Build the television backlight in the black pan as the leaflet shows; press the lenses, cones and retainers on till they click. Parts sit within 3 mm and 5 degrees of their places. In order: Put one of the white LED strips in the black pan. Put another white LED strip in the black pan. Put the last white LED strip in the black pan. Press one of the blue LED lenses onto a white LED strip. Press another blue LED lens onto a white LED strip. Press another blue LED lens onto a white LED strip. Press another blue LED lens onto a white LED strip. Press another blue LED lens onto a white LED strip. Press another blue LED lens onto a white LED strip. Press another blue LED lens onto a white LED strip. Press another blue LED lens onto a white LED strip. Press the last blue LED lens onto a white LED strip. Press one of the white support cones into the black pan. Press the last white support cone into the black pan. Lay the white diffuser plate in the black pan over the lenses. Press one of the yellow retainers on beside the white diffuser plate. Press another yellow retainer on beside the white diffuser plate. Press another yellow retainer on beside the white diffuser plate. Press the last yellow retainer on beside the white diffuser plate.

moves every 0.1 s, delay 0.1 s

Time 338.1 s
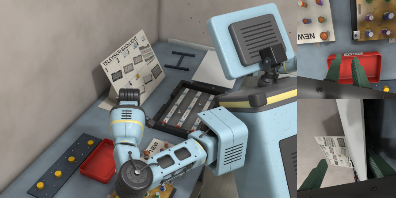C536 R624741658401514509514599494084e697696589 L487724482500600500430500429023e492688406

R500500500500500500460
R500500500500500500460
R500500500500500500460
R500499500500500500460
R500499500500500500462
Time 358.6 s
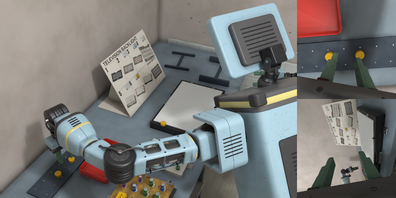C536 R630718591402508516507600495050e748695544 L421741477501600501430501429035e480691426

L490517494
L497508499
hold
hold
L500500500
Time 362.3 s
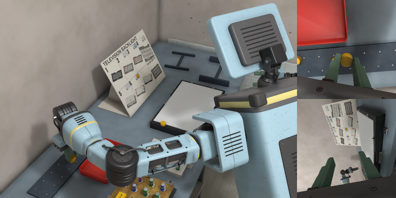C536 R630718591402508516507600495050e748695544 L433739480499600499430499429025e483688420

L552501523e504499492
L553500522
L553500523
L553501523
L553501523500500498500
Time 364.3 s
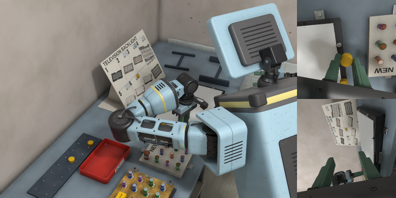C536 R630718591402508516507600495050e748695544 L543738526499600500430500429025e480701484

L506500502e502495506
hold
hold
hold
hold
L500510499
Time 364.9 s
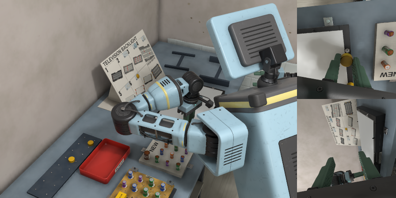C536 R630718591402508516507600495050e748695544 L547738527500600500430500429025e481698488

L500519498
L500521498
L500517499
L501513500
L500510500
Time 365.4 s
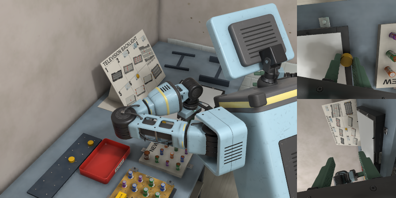C536 R630718591402508516507600495050e748695544 L547745527500600500430500429025e481702487

L500509500
L499511499
L499514500
L499517500499500500500
L499517500
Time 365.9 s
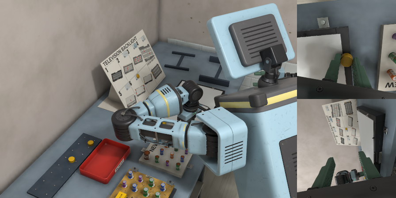C536 R631718591402508516507600495050e748695544 L548748527500600501429501429025e481704486

hold
hold
L499510500
L500506500
L500502500
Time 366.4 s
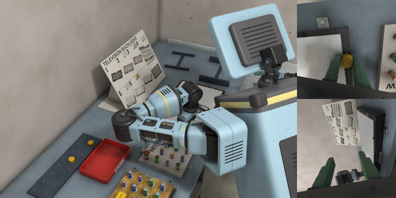C536 R631718591402508516507600495050e748695544 L548748527500600501429501429025e481704486

L500498500
hold
L500497500
hold
hold
L500497500499500500510
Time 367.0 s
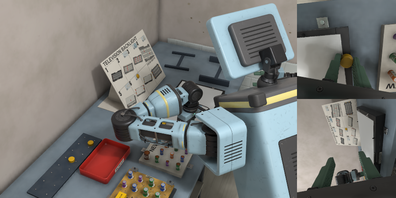C536 R630718591402508516507600495050e748695544 L548748527500600501429501429025e481704487

hold
hold
hold
hold
hold
L498495500
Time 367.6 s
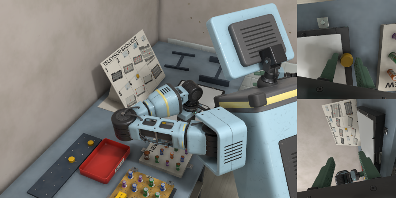C536 R630718591402508516507600495050e748695544 L548748527500600500429500429035e481704487

L493484499
L481479499
L464483498
L450490498e487489455
L444496497e489491451
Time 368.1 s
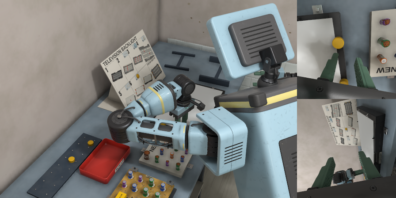C536 R630718591402508516507600495050e748695544 L536740526500600500429500429035e478700479

L444499496501500500500
L444499495
L444499493
L444498491500500501500
L445497489
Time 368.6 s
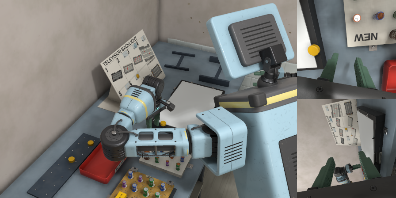C536 R630718591402508516507600495050e748695544 L506739524501600500430501429035e475697454

L445496487
L446495485
L447494484
L447495483500500501500
L447495482
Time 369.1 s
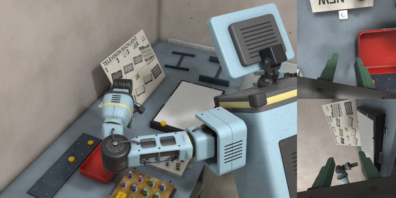C536 R630718591402508516507600495050e748695544 L476737516501600500430501429035e476694440

L448494481
L448493480
L448493480
L448494481
L450494482e498498506
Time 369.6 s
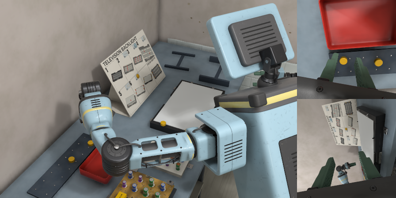C536 R630718591402508516507600495050e748695544 L448733506501600500430501429035e478693435

L451494482e497497510
L459495485e497497511
L469497489
L481497494
hold
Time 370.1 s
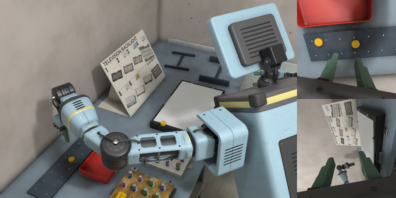C536 R630718591402508516507600495050e748695544 L426730498501600500430501429035e476692440

L499500500
hold
hold
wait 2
B502496501
B506489502
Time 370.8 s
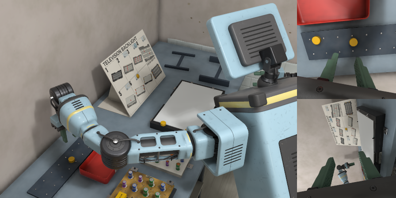C536 R630718591402508516507600495050e748695544 L425730498500600500430500429035e476692441

B511481503
B515474504
B517470505
B517468505
B517469505
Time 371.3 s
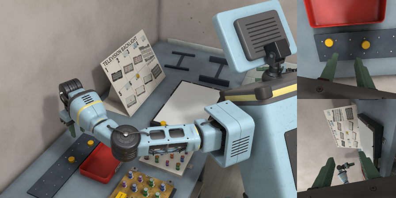C536 R637718603401508515507600495050e755695556 L433730506500600500431500428035e484692449

B516472505
B514477504
B510483503
B505490501
hold
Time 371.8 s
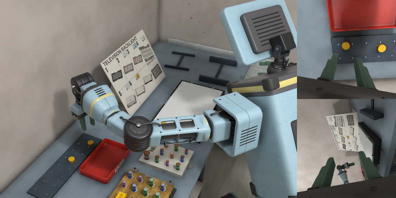C536 R644719615401508513507600495050e762695571 L441730516500600500432500427035e493692460

hold
hold
hold
hold
R500500500
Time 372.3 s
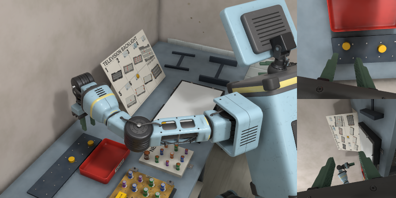C536 R644718615401508514507600495050e763695572 L441730516500600500432500427035e494692461

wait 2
R498500502 L499507500
R495499504 L499515500
L498522500
R498500501 L498524500
L499521500
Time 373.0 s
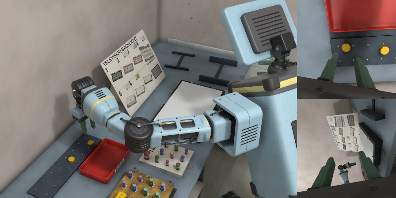C536 R642718616401508513507600495050e762695573 L441736516500600500432500427035e494693460

L499516500
L500509500
L500503500
hold
hold
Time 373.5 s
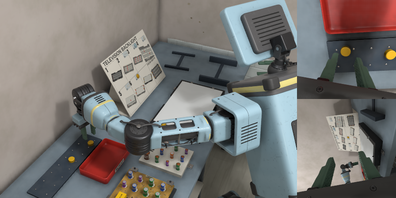C536 R642718616401508514507600495050e762695574 L441743516500600500432501427035e494695460

L501509502499500501500
L501518503
L501520502
L501517500
L500515500
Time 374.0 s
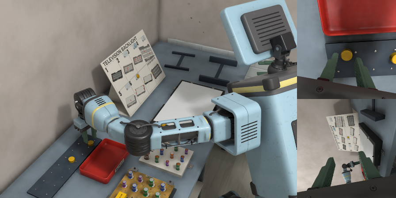C536 R642718616401508514507600495050e762695574 L441750517500600499432499427035e494696460

L500513500
L500509500
hold
hold
hold
L500500500500500500465
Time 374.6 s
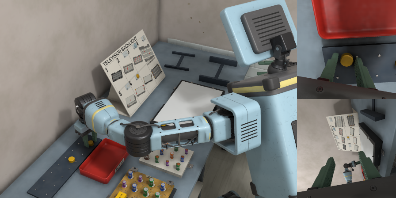C536 R642718616401508514507600495050e762695574 L441755517500600500432500427035e494697460

hold
hold
hold
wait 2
L500493500
L500482501
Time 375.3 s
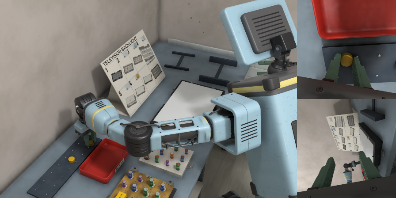C536 R642718616401508514507600495050e762695574 L441755517500600500432500427025e494697460

L506472506
L516466515
L526471524
L535484532
L539494537
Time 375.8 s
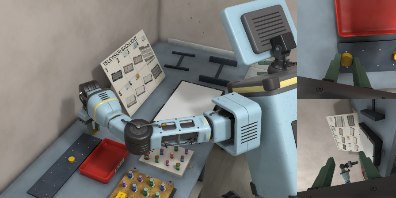C536 R642718616401508514507600495050e762695574 L447741522499600500432499427025e494695460

L540499538e497498514
L541499538e497498518
L541498538501500499500
L541500538
L541500538
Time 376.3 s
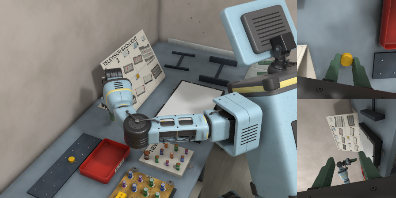C536 R642718616401508514507600495050e762695574 L469739542499600500432499427025e493695469

L541499538
L541499538
L541499538
L541499538e504500538
L541499538e506499538
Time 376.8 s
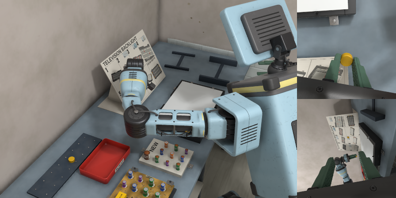C536 R642718616401508514507600495050e762695574 L492739563499600500432499427025e492698486

L541499538500500499500e509501541
L541499538e511500541
L541499538e514500542
L541499537
L540498537
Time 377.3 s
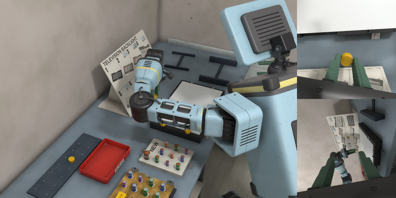C536 R642718616401508514507600495050e762695574 L514738583500600499432500427025e498698508

L540499537
L541499538
L541499538e529495540
L540499537e532493539
L540498537
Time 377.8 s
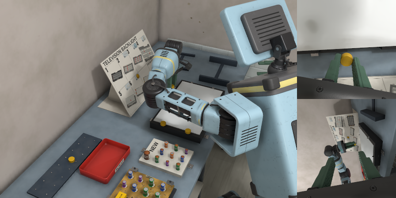C536 R642718616401508514507600495050e762695574 L536737603500600499432500427025e511697531

L540499537
L539499537
L537499534
L530499527
L520499519
